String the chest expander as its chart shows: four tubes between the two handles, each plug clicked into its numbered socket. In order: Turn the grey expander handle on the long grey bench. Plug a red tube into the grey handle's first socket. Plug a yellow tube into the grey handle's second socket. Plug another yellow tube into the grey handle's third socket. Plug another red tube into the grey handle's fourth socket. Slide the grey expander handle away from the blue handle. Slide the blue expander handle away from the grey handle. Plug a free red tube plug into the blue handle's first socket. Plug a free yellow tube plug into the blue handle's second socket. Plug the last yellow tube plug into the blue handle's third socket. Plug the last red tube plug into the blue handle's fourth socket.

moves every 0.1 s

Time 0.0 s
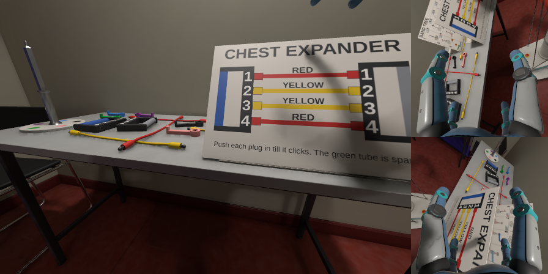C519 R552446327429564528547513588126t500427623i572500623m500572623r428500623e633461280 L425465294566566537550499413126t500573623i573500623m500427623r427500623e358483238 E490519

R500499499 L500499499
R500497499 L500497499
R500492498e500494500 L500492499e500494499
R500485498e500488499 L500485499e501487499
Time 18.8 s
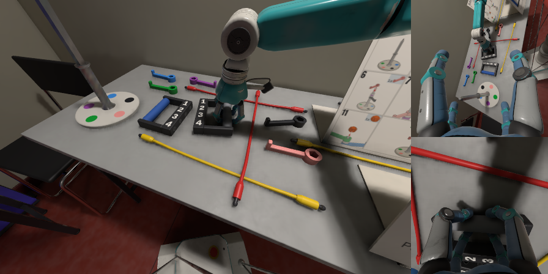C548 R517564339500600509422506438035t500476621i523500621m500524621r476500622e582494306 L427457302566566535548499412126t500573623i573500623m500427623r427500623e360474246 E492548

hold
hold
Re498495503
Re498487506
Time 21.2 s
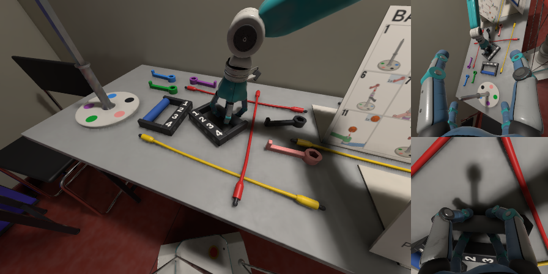C548 R517564340494600507491506401035t500476621i523500621m500524621r476500622e579476312 L427457302566566535548499412126t500573623i573500623m500427623r427500623e360474246 E492548

R496498503500474500500i471499483m499470483r531499481
R495498502500477500500i471499483m499471483r531499481
R497498501500483500500i471499483m499471483r531499481
R499498500500489500500t500517492i477499488m499477488r525499487
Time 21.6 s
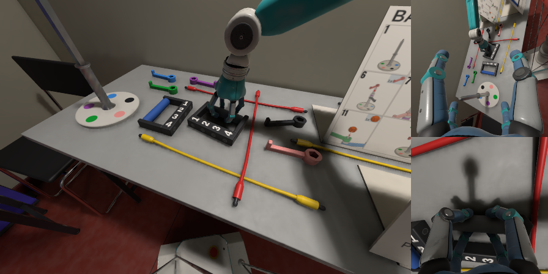C548 R515564341492600505521506402035t500476621i523500621m500524621r476500622e577476312 L427457302566566535548499412126t500573623i573500623m500427623r427500623e360474245 E492548

R500499500500495500500t500506498i492500497m500491497r509500497
Rt500499500i501500500m500501500r499500500
Rt500498500i502500500m500502500r498500500
Rt500498500i502500500m500502500r498500500
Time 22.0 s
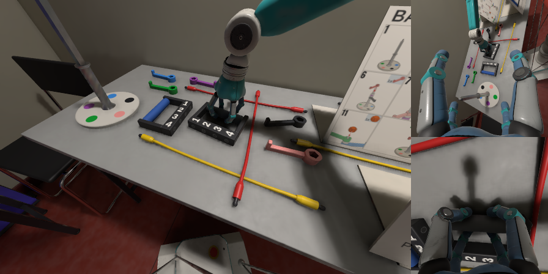C548 R515565341492600504524506403040t500473622i526500622m500526622r473500622e577476312 L427457302566566535548499412126t500573623i573500623m500427623r427500623e360474246 E492548

hold
Rt500499500
hold
Rt500496500i504500500m500503500r496500500
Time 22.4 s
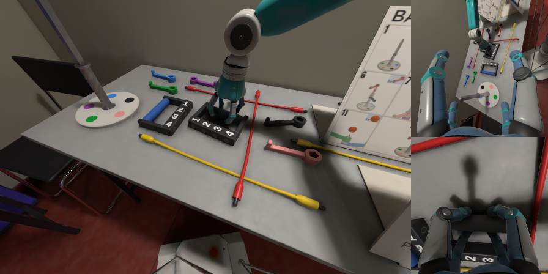C548 R515565341492600504524506403042t500472622i527500622m500527622r472500622e577476312 L427457302566566535548499412126t500573623i573500623m500427623r427500623e360474246 E492548

Rt500494500i507500500m500506500r494500500
Rt500493501i508500501m500508501r493500501
Rt500497501i505500501m500505501r496500501
Rt500499501i502500501
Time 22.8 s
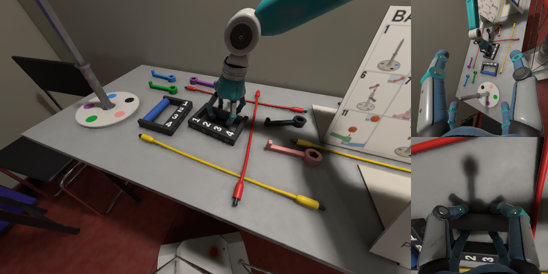C548 R515565341492600504524506403056t500465623i535500623m500534623r466500623e577476312 L427457302566566535548499412126t500573623i573500623m500427623r427500623e360474246 E492548

hold
hold
hold
hold
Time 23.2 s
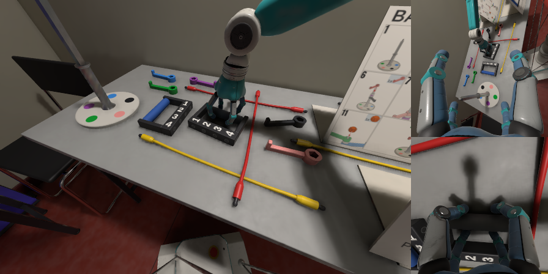C548 R515565341492600504524506403055t500466623i535500623m500534623r465500623e577476312 L427457302566566535548499412126t500573623i573500623m500427623r427500623e360474246 E492548

L503499499500501499500
L509499500500503497500e501502502
L515499500500505494500e501503502
L520498500499507491500e503505505
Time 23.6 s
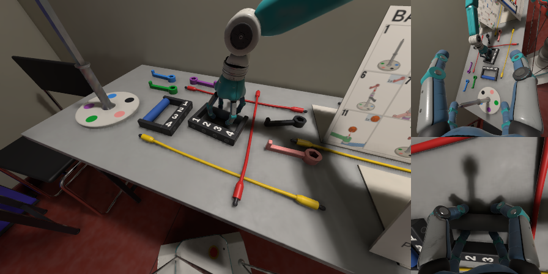C548 R515564341492600504524506403055t500466623i535500623m500534623r465500623e577476312 L432457302572562531543496410126t500573623i573500623m500427623r427500623e361475246 E492548

L525498500499508488500e504507506
L530497500498509486500e505508508
L534496500497510484500e507510511
L536494500497510481500e508511511
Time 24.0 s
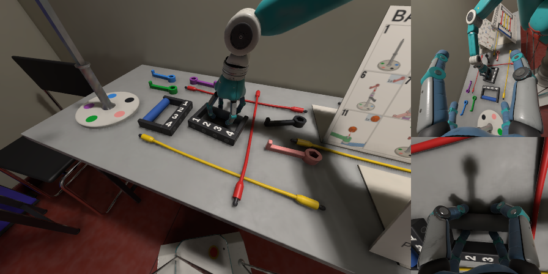C548 R515564341492600504524506403055t500466623i535500623m500534623r465500623e577476312 L446456302588545518528484405126t500573623i573500623m500427623r427500623e363478250 E492548

L538492500496509478500e508512510
L538491501494508476500e510512512
L539489503492507475500e511513513
L538489506490504474500e513514514
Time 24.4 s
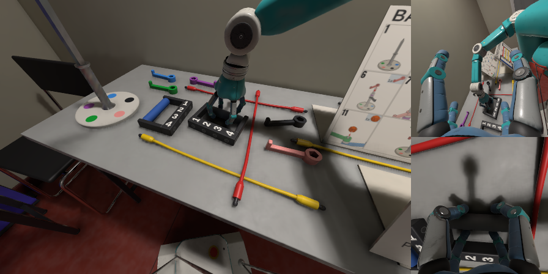C548 R515564341492600504524506403055t500466623i535500623m500534623r465500623e577476312 L462451303599512505509468406126t500573623i573500623m500427623r427500623e367482256 E492548

L537491510487502474500e514515514
L535495514484499475500e516514514
L533500519482496477500e517514514
L534508523479493479500e518515514
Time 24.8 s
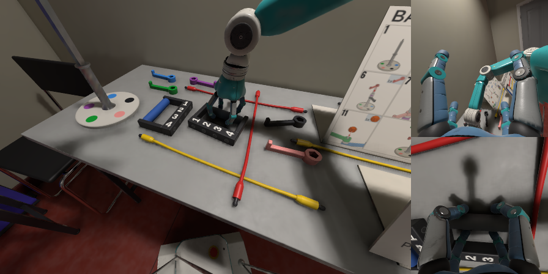C548 R515564341492600504524506403055t500466623i535500623m500534623r465500623e577476312 L477450311597478510496444417126t500573623i573500623m500427623r427500623e374488262 E492548

L534518527476491483500e519514514
L535529528474489488500e520513514
L538538524473488494500e522512515
L542545518473489499500e524509517
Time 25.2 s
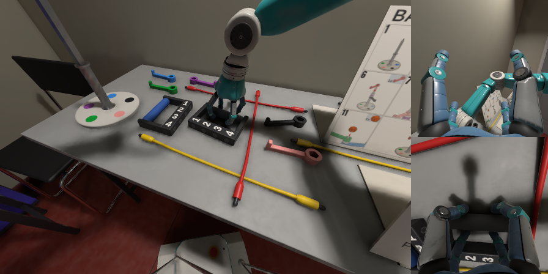C548 R515564341492600504524506403055t500466623i535500623m500534623r465500623e577476312 L493464323589473535497417444126t500573623i573500623m500427623r427500623e383494268 E492548

L545548509474490503500e526505519
L546550502473491508500e528501521
L545546495471493510500e531496523
L542543488471495512500e532492523
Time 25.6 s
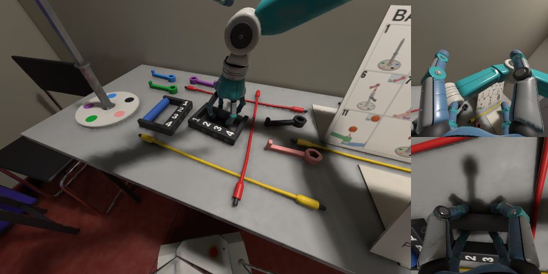C548 R515564341492600504524506403055t500466623i535500623m500534623r465500623e577476312 L512486323586501551512402482126t500573623i573500623m500427623r427500623e396495277 E492548

L538543480471496515500e533490522
L533546472473498519500e533489520
L526547466476499522500e533488518
L517547462479500524500e532487516
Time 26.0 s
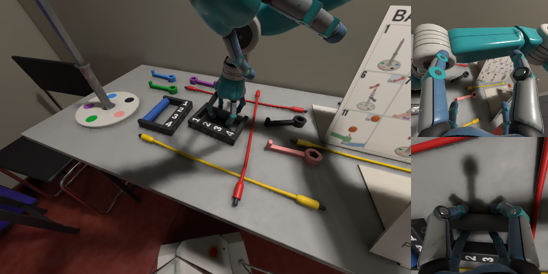C548 R515564341492600504524506403055t500466623i535500623m500534623r465500623e577476312 L525507311578544545540410519126t500573623i573500623m500427623r427500623e410491285 E492548

L509544459482501525500e530487513
L502540459485501525500e529488511
L495535461488502525500e526488509
L490530465491503524500e524489507
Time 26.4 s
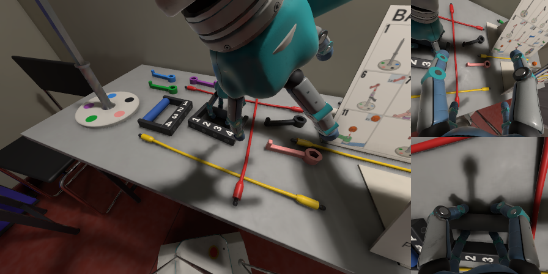C548 R515564341492600504524506403055t500466623i535500623m500534623r465500623e577476312 L524525293556577531569436534126t500573623i573500623m500427623r427500623e422487290 E492548

L488524469493503522500e521491505
L487519473494502519500e519492504
L487514478496502517500e515494503
L488510484497502513500
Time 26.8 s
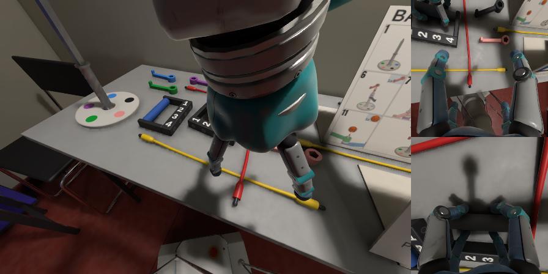C548 R515564341492600504524506403055t500466623i535500623m500534623r465500623e577476312 L517534283534591523585460535126t500573623i573500623m500427623r427500623e430483292 E492548

L491506488498502509500
L495503493499501506500
L498500496
hold
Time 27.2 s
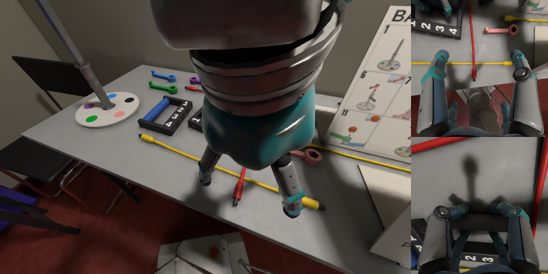C548 R515565341492600504524506403055t500466623i535500623m500534623r465500623e577476312 L515535280528594521588467534126t500573623i573500623m500427623r427500623e433482292 E492548

hold
hold
hold
hold
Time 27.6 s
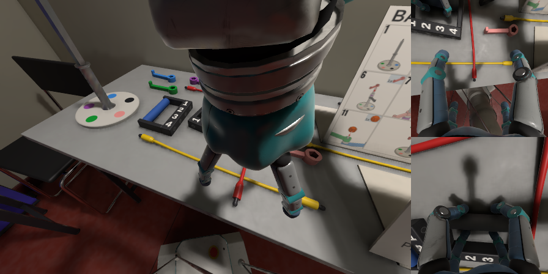C548 R515565341492600504524506403055t500466623i535500623m500534623r465500623e577476312 L515535280528594521588467534126t500573623i573500623m500427623r427500623e433482292 E492548

hold
L501498499
hold
L500498499
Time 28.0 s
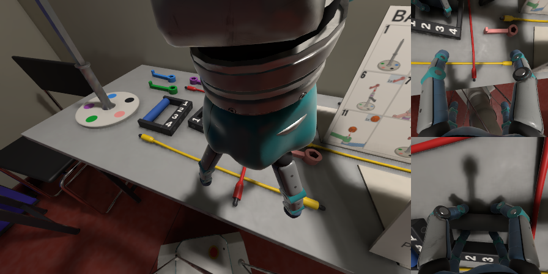C548 R515565341492600504524506403055t500466623i535500623m500534623r465500623e577476312 L515535280528594521588467534126t500573623i573500623m500427623r427500623e433482292 E492548

hold
hold
R500489499 L501509499495501503500t500494500i494500500m500506500r506500500
R500478500t500504500i496500500m500496500r504500500 L501520500490501507500t500488500i488500500m500512500r512500500
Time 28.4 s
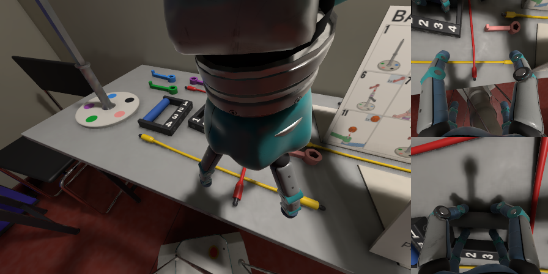C548 R515563341492600504524506403055t500466623i535500623m500534623r465500623e577475312 L515537280526595518589469535126t500572623i572500623m500429623r429500623e433483292 E492548

R499473503499504502500t500505500i495500500r505500500 L501527500486501510500t500488500i488500500m500512500r512500500
R497475505498508503500t500505500i495500500m500496500r505500500 L501528500483501511500t500491500i489500500m500511500r511500500
R495482510498516506500t500505500i495500500m500496500r505500500 L501522500485501509500t500494500i489500500m500511500r511500500
R494490514497523508500t500505500i495500500m500496500r505500500 L500514500489501506500t500495500i489500500m500511500r511500500
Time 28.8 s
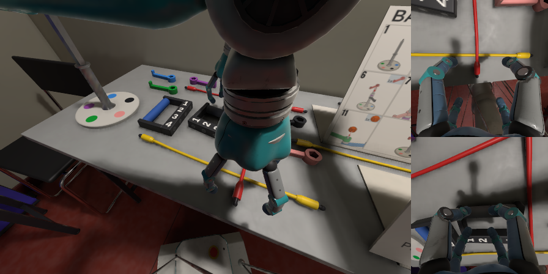C548 R513553345486599504506505400044t500472623i529500623m500530623r471500623e580471313 L515549280511599494592492538099t500557624i555500624m500445624r445500624e438486291 E492548

R494496516495525508500t500505500i495500500m500496500r505500500e500505499 L500506500495501503500t500495500i489500500m500511500r511500500
R494498517493525508500t500505500i495500500m500496500r505500500e497507499 Lt500494500i489500500m500511500r511500500
R494498517489523508500t500505500i495500500m500496500r505500500e491511500 Lt500493500i489500500m500511500r511500500
R494498516485522507500t500505500i495500500m500496500r505500500 Lt500492500i488500500m500512500r512500500
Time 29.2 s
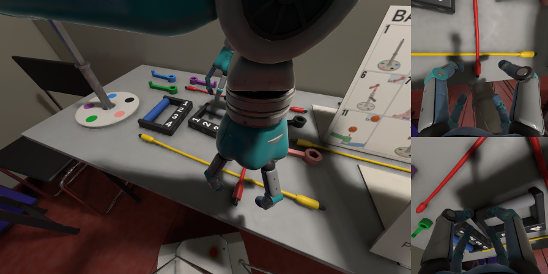C548 R510553352475597497470489405034t500478623i523500623m500525623r477500623e579474312 L515550280509599491593495537079t500550624i542500624m500458624r458500624e439487290 E492548

R494498514485519506500t500505500i495500500m500496500r505500500 Lt500491500i488500500m500512500r512500500
R495498511487516506500t500505500i495500500m500496500r505500500 Lt500491500i489500500m500511500r511500500
R497498508491512504500t500505500i495500500m500496500r505500500 Lt500490500i494500500m500506500r506500500
R498498505494508502500t500505500i495500500m500496500r505500500 Lt500488500i496500500m500504500r504500500
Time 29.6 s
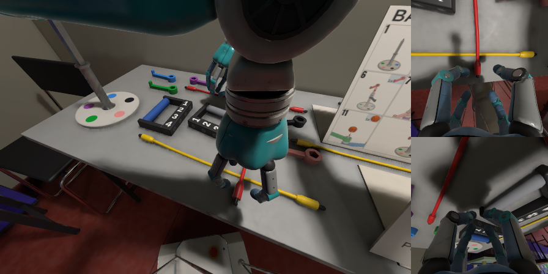C548 R508552357466593487452471417023t500484623i518500623m500521623r482500623e572479312 L515550280509599492593495537057t500539624i532500624m500468624r468500624e439487290 E492548

R499498502497504501500t500505500i495500500m500496500r505500500 Lt500497499i494500498m500506498r506500498
R500499500499501501500t500505500i495500500m500496500r506500500 Lt500489497i482500494m500518494r518500494
Rt500505500i494500500m500496500r506500500 Lt500497499i497500499m500503499r503500499
Rt500505500i494500500m500496500r506500500 Lt500488497i489500496m500511496r511500496
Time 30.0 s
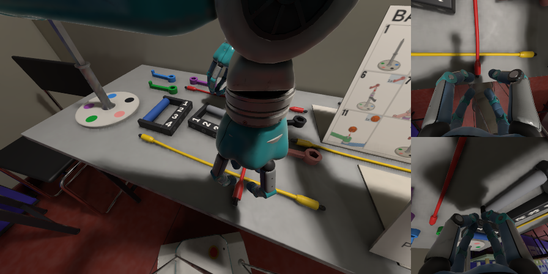C548 R508552357465592486451469419013t500490623i512500624m500517623r488500624e571480311 L515550280509599492593495537038t500530622i522500621m500478621r478500621e439487290 E492548

Rt500505500i494500500m500496501r506500500 Lt500500501i509500503m500491503r491500503
Rt500505500i494500499m500496500r506500499
Rt500505500i494500499m500495500r506500499 L501500500500500501500t500501502i502500503m500498503r498500503
Ri494500499m500494499r506500499 L502508502499501504500t500497501
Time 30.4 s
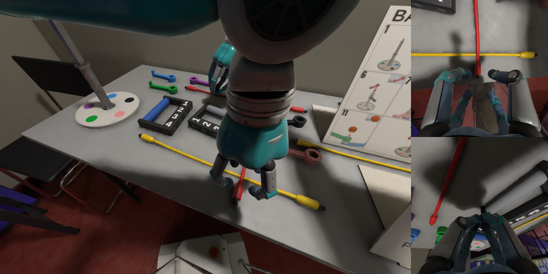C548 R508552357465593486451469419005t500494625i508500624m500512623r492500624e571480311 L515551280508599491593496537041t500528623i526500623m500474623r474500623e440487290 E492548

Rm500495500 L504516504499502508500
Rm500495500 L506521505499502509500t500495500
Rm500495500 L506521505499502509500t500497499i495500498m500505498r505500498
Ri495500498m500494499 L503520503499502506500t500492497i487500495m500513495r513500495
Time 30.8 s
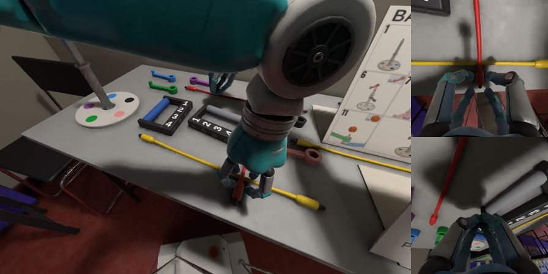C548 R508552357465593486451469419002t500494625i508500625m500508624r492500625e571480311 L517560282495599489594509534030t500523623i521500622m500479622r479500622e449489288 E492548

Rt500506497i492500496m500495497r508500496 L502515501t500498499i496500499m500504499r504500499
Rt500507496i491500495m500495496r509500495 L501508500t500495498i493500497m500507497r507500497
Ri491500496m500495497 L500502499t500502502i507500503m500493503r493500503
Ri491500495m500494497r510500495
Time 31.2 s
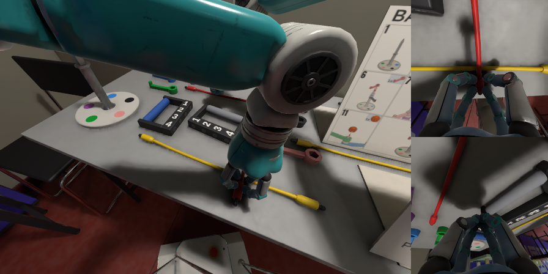C548 R508552357465593486451469419000t500494625i507500625m500508623r493500625e571480311 L517563282494599489594509533023t500520622i517500621m500483621r483500621e451491286 E492548

Rr509500495 Lt500503502
hold
L500499500
Ri492500496 L500502500
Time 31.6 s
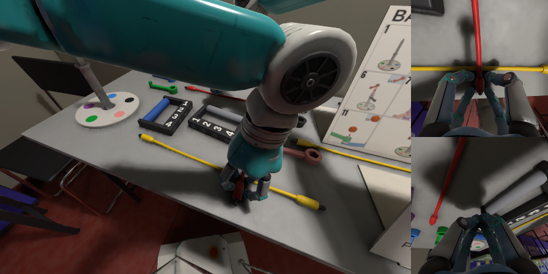C548 R508552357465593486451469419000t500494624i507500625m500507623r493500625e571480311 L517563283494599489594509533030t500522623i522500623m500478623r478500623e451491287 E492548

L500504499
Rt500506497r508500496 L500504499
Rt500505496 L500504499
L500505499
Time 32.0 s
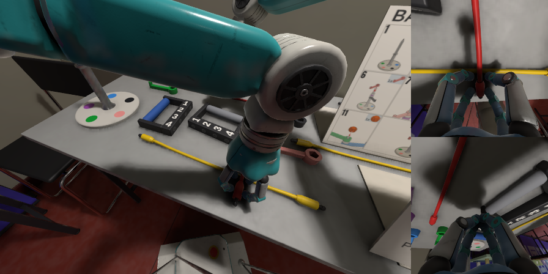C548 R508552357465593486451469419000t500494624i507500625m500507623r493500625e571480312 L517566283494599489594509533030t500522623i522500623m500478623r478500623e451492286 E492548

Ri493500496 L500499499
hold
Rr507500496
hold
Rt500505497
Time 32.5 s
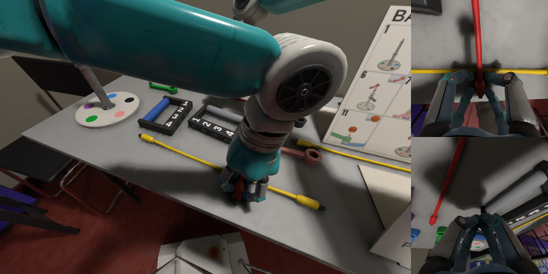C548 R508552357465593486451469419000t500494624i507500624m500507623r493500624e571480312 L517565283494599489594509533030t500522623i522500623m500478623r478500623e451492286 E492548

hold
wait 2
L500500498500499500500t500499500i498500500m500502500r502500500
Ri494500496 Lt500495500i495500500m500505500r505500500
hold
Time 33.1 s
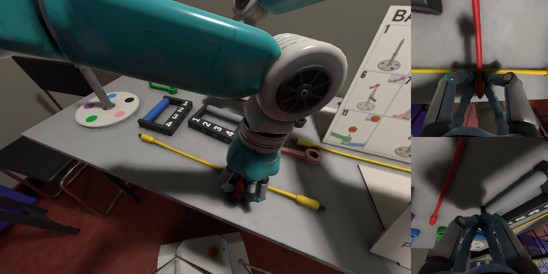C548 R508552357465593486451469419000t500494623i507500624m500507623r493500624e571480311 L517565282495599489594509534028t500521623i522500624m500480623r480500623e451492286 E492548

Rr506500496 L500501499t500495500i494500500m500506500r506500500
Rt500504497i494500497 L500501498t500495500i493500499m500501500r501500500
Lt500495500i497500499
Lt500495500
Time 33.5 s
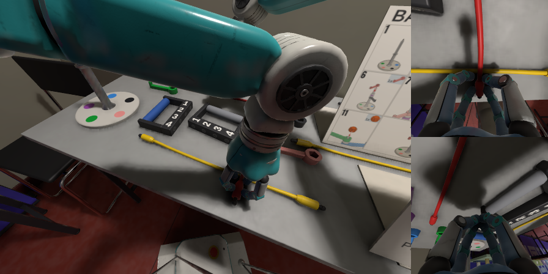C548 R508552357465593486451469419000t500494623i508500624m500507623r492500624e571480311 L517565283494599490594509534019t500514623i521500625m500481624r481500624e451492286 E492548

Rr506500497 Lt500495500r501500499
Lt500493496i485500494m500514494r513500494
Lt500483489i471500484m500528484r527500484
Lt500476482i461500472m500538472r536500473
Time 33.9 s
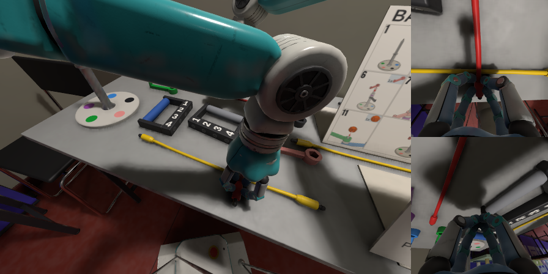C548 R508552357465593486451469419000t500494623i508500624m500507623r492500624e571480311 L517566282494599489594509534014t500510622i515500622m500482623r484500623e451492286 E492548

Lm500538471r535500473
Li468500475
Ri494500497 Li469500476
Rm500495497
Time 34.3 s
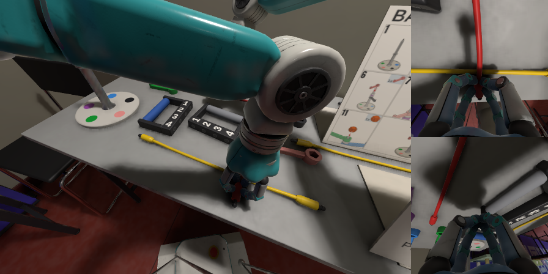C548 R508552357465593486451469419000t500494623i508500624m500507623r492500624e571480311 L517566282494599489594509534013t500509621i512500621m500482623r486500622e451493286 E492548

hold
Rt500504498
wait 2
Rr505500497
Lr534500473
Ri495500497
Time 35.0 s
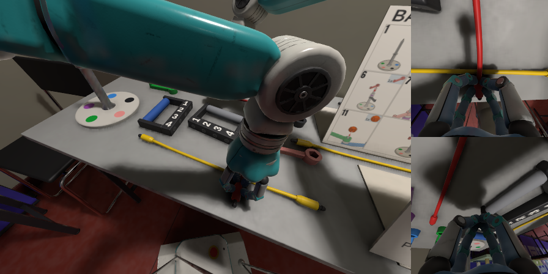C548 R508552357465593486451469419000t500493623i508500624m500507623r492500623e571480311 L517566282494599489594509534013t500509621i512500621m500482623r485500622e451493286 E492548

hold
hold
hold
Rt500503498
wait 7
Rt500503498
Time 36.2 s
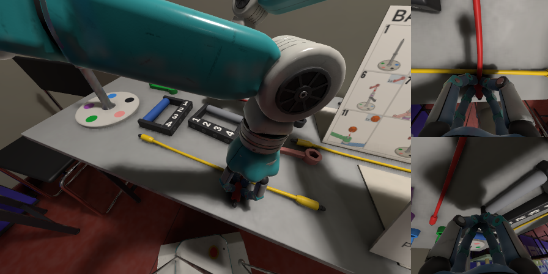C548 R508552357465593486451469419000t500493623i508500623m500507623r492500623e571480311 L517566282494599489594509534013t500509621i512500621m500482623r485500623e451493286 E492548

hold
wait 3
Rt500499500i500500501m500496501r500500501
hold
Rm500496500
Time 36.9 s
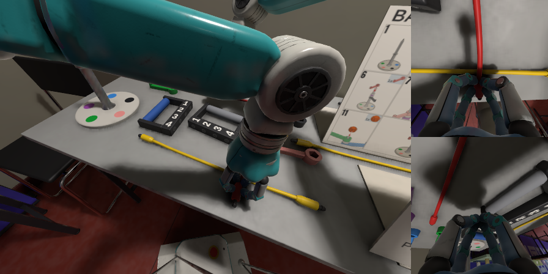C548 R508552357465593486451469419002t500492623i509500625m500507625r491500625e571480311 L517566282495599489594509534013t500508621i512500621m500482623r485500623e451493286 E492548

Ri498500499m500496498
Rt500501500m500496498
Rt500498500i500500499m500495498r500500499
Rt500507495i486500490m500481489r514500490
Rt500517487i473500478m500469476r527500477
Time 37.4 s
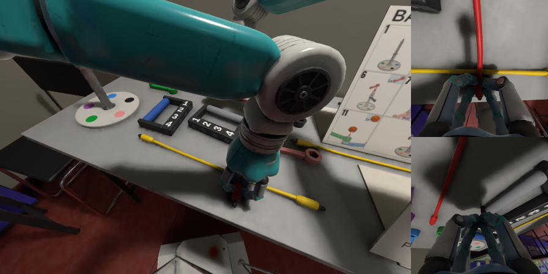C548 R508552357465593486451469419000t500492622i509500624m500504624r491500624e571480311 L517566282494599489594509534013t500508621i512500621m500482623r485500623e451493286 E492548

Rt500522482i467500468m500464465r533500468
Rt500515489i475500479m500471475r525500479
Rt500508495i484500488m500479485r516500488
Rt500501499i494500496m500489493r506500496
Rt500497501i499500499m500495497r500500499
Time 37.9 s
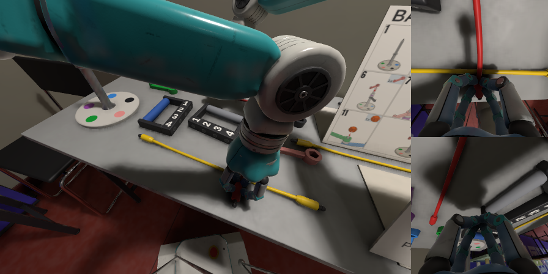C548 R508552357465593486451469419000t500494620i508500622m500503624r492500622e571480311 L517566282494599489594509534013t500508621i512500621m500482624r486500623e451493286 E492548

Ri499500499
Rm500495497
hold
Rt500509495i485500490m500482487r515500490
Rt500518488i474500477m500471474r526500478
